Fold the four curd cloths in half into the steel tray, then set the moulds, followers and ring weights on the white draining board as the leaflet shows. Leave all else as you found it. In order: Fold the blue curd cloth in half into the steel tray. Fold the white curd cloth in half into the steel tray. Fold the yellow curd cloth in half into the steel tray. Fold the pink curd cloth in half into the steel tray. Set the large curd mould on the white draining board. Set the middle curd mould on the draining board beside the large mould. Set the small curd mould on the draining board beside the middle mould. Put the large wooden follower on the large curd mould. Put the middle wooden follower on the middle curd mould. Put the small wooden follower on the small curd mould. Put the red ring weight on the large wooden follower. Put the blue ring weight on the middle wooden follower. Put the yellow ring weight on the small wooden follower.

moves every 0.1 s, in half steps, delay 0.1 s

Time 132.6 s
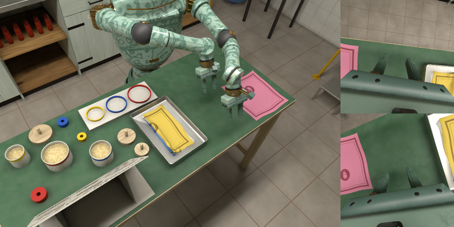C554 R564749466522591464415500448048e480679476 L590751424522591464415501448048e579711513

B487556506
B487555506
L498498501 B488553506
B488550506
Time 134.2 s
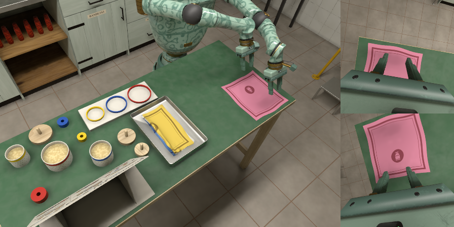C554 R616749506524591465417500444048e534679514 L644751466524591465417501444048e631711556

hold
R500506500 L500506500
R498514501 L500514500
R500524500 L499524498
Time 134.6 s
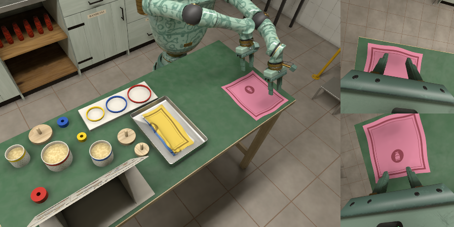C554 R616750506524591465417500444048e534680514 L644753465524591466417501444048e631711556

R499530498 L501528498
R499534498 L501532496
R499536498 L501536496
R499540498 L501540496
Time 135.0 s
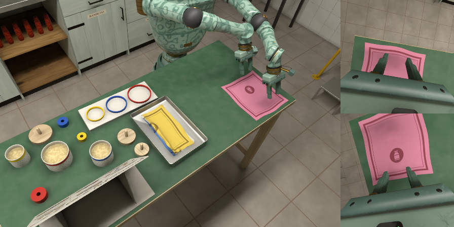C554 R616756505524591465417500444048e535683514 L644759465524591466417501444048e630713556

R499542498 L503542497
R500542500 L503540495
R498540499 L503538495
R499534498 L501534496
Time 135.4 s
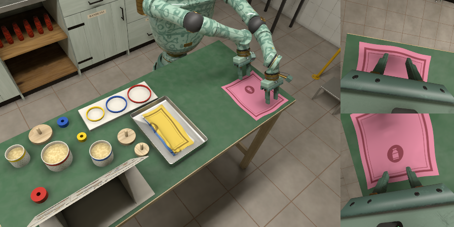C554 R616765505523591465417500444048e536688514 L645768464524591466417501444048e627716555

R499530498 L501530498
R499524498 L501524498
R498520501e499522496 L501520498
R498510501 L500510500
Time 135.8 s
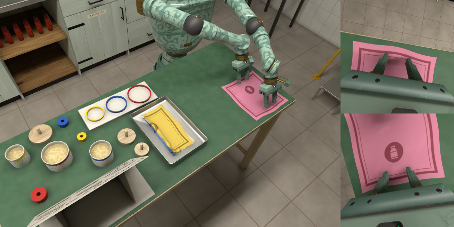C554 R616772504524591465417500444048e537693514 L645774463524591466417501444048e624718554

hold
R500498500
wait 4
L498498501
hold
hold
hold
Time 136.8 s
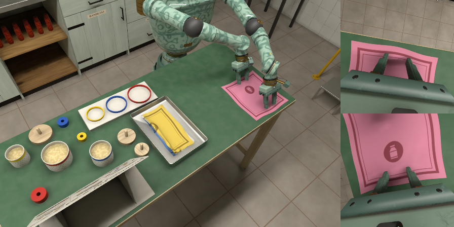C554 R616773504524591465417500444048e537695513 L645775463524591466417501444048e624719553

L500500500
R501502502 L500502500
R501504502 L498504501
R498506501 L498506501
R498506501 L498506501
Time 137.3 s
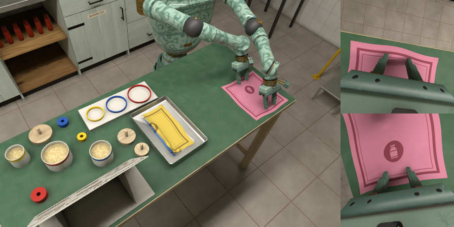C554 R616773504524591465417500444048e537695514 L645776463524591466417501444048e623719553

R498506501 L500506500
R500506500 L500506500500500500497
L500508500500500500496
hold
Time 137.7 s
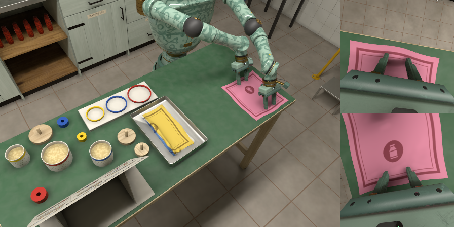C554 R616774504524591465417500444048e537696514 L645776463525591465417501444046e622719553

L500506500
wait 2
R500508500500498500493 L500506500500500500496
R500506500
R500506500501500502500
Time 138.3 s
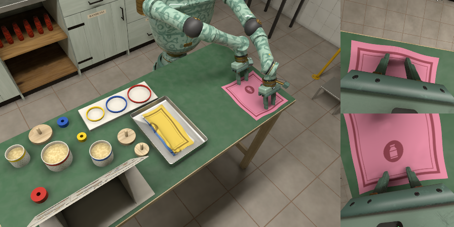C554 R616774504524590465417500444042e537696513 L645776463525590465417501444042e623719553

hold
R498506501500500500493 L500506500501500502493
R498506501500500500500
hold
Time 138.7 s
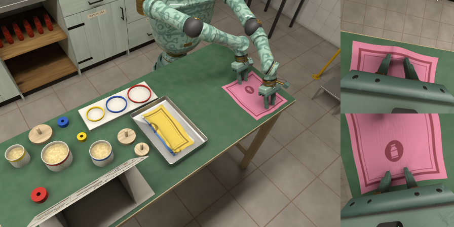C554 R616774504525590465417500444035e537696514 L645776463524591465417501444036e623719553

L500506500500500500500
R498506501501500502494 L500506500500500500494
hold
hold
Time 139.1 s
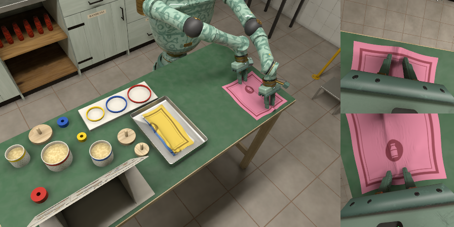C554 R616774504524590465417500444030e537696514 L645776463525590465417501444031e623719553

hold
R498508499501500502493 L498506501500500500493
hold
R498506499
L500508500501500502500
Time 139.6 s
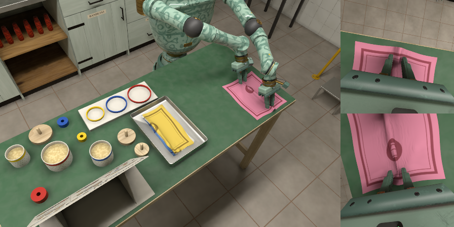C554 R616774504524590465417500444024e537696514 L645776463525590465417501444024e623719553

R498506499500500500493 L500508500501500502493
L500506500
R498506501501500502500
hold
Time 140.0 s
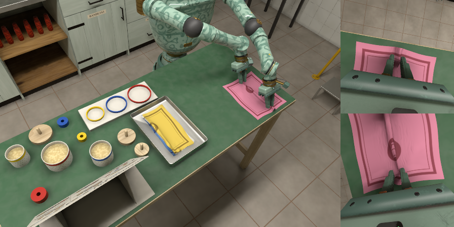C554 R616774504525590465417500444018e537696513 L645776463525590465417501444018e623719553

R498508501501500502494 L498506501500500500494
hold
R498506499
L500506500501500502500
hold
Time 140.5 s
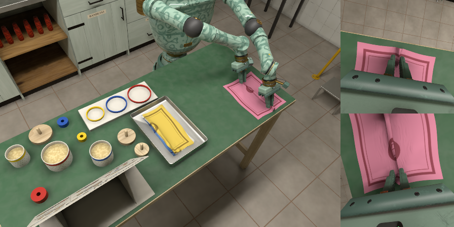C554 R616774504524590465417500444013e537696514 L645776463525590465417501444013e623719553

hold
R498504499501500502494 L500506500500500500494
R498504499501500502494 L500504500500500500494
R500504500500500500495
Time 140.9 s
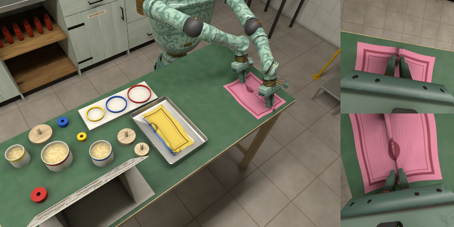C554 R616774504524590465417500443005e537696514 L645776463525590465417501444006e623719553

hold
hold
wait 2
L498502501
hold
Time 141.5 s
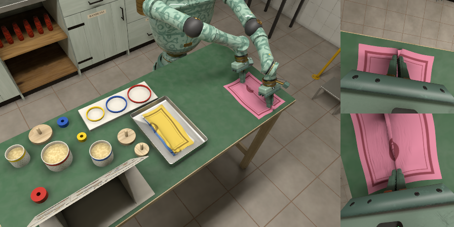C554 R616774504524590465417500444002e537696514 L645776463525590465417501444005e623719553

L500502500
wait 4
L500502500500500500508
hold
hold
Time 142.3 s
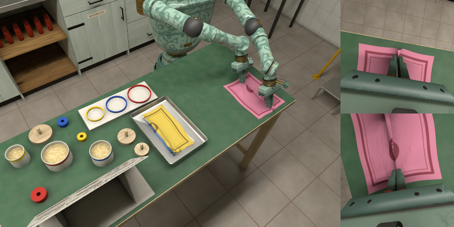C554 R616774504524590465417500444002e537696514 L645776463525590465417501444009e623719553

hold
L500502500500500500494
L500502500500500500494
hold
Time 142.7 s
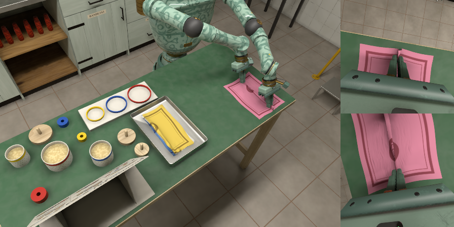C554 R616774504524590465417500444002e537696514 L645776463525590465417501444005e623719553

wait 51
L500498500
L500496500
hold
hold
L502498499500500500495
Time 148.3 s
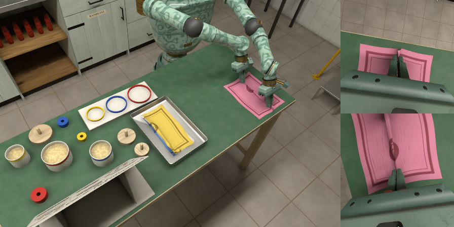C554 R616774504524590465417500444002e537696514 L645776463525590465417501444004e623719553

hold
R498504501 L500500500
hold
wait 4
R498494501 L500492500500498500500
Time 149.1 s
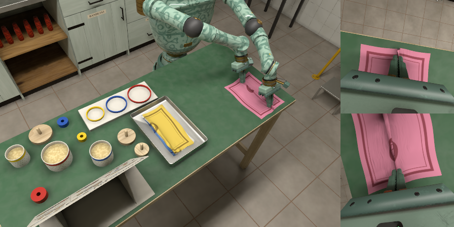C554 R616774504524590465417500444002e537696514 L645775463525590465417501444002e623719553

R498486501 L500482500
R498476501501498502500 L500474500500498500500
R499470502 L501470502
R501464502502498499500 L501464502501496502500
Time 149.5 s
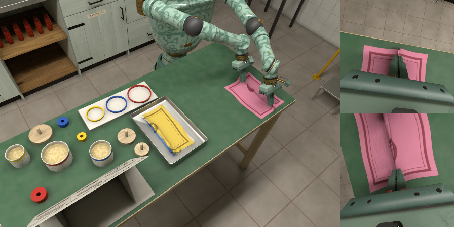C554 R616770504524591465418499443002e536694513 L645772462525591466418501443002e624718553

R500460500502496499500 L500460500
R498458501 L498458501500496500500
R499456502 L499458502
R500454506500498500500 L500456506500498500500
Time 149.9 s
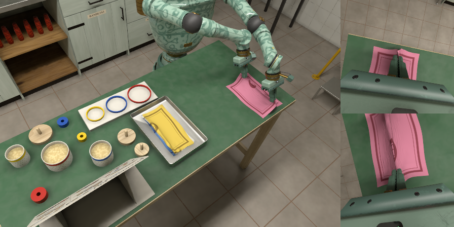C554 R616761504525591466419500441002e535687512 L645763463525591466419500441002e626714553

R498454507 L499454511
R494456514 L494454516
R491454521 L492456523
R489456528 L492458529
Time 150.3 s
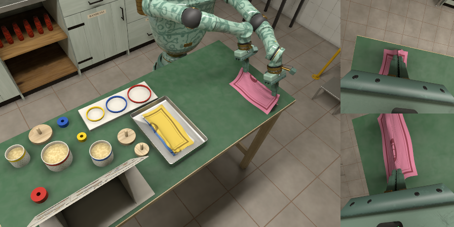C554 R615753506525591466420500440002e533682512 L645754465525591466420500440002e629713555

R488458530 L491458534500500500500
R486460533 L487462537
R485462535 L486464539
R485468537 L486468539
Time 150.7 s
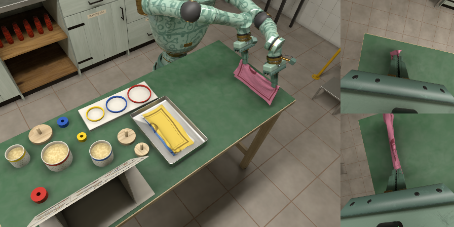C554 R612744513525591466420500440002e532675513 L642746472525590466420500440002e635713560

R487472537 L488472539e527490524
R489476534 L489476536
R488478532 L491480534
R489482528 L491484527
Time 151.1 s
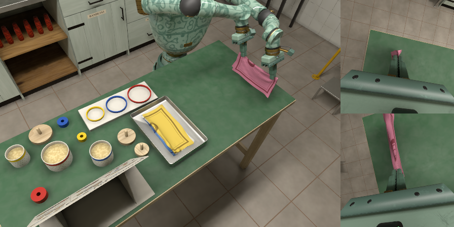C554 R610739520525591466420500440002e530669515 L640740479525591466420500440002e641711565

R491486521 L491488521
R495492512 L495492514
hold
hold
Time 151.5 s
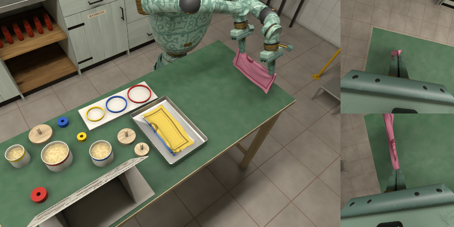C554 R608736524525591466420500440002e530666516 L639738483525591466420500440002e644711567

hold
hold
hold
hold
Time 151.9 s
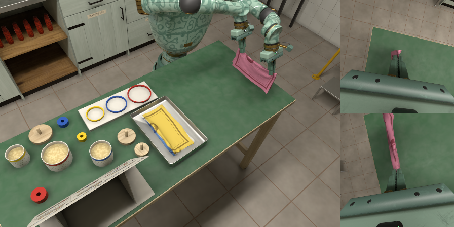C554 R608736524525591466420500440002e530666516 L639738483525591466420500440002e644711567

hold
hold
hold
hold
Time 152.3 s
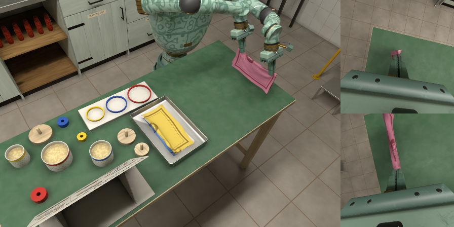C554 R608736524525591466420500440002e530667516 L639738483525591466420500440002e644711567

hold
B500499500
B501494500
B502486500
B504477500
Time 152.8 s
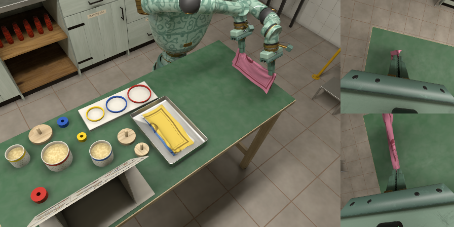C554 R608736523525591466420500440002e529667516 L638738482525591466420500440002e643711567

B505469501
B507461501
B508453501
B509446501
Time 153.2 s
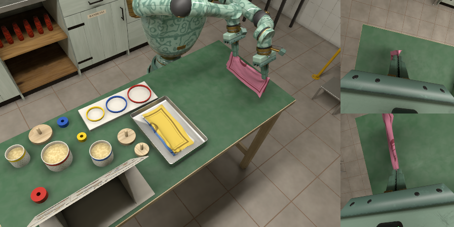C554 R596736515525591466420500440002e519667508 L627738474525591466420500440002e633711560

B510440501
B511436501
B511433501
B512430501
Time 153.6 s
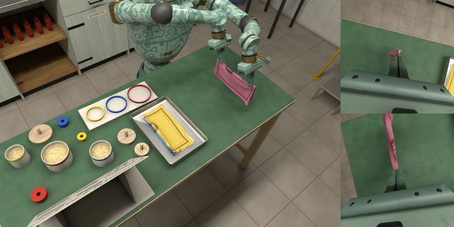C554 R575736500525591466420500440002e500666494 L606738459525591466420500440002e613711546

B512429501
B512429501
B512429502
L498498501 B512431502
